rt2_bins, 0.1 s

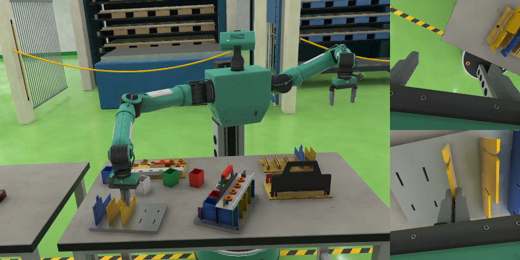R 606 -684 86, 0 0 -100, -38 -92 0, 3. L 377 438 312, 0 0 -100, 0 -100 0, 110. Base. Camera 1841 -678 815, -91 21 -34, 25 97 -5

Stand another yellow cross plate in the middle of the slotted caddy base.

0 128 128 128 128 128 128 221 128 128 128 128 128 128 0 128 128 128
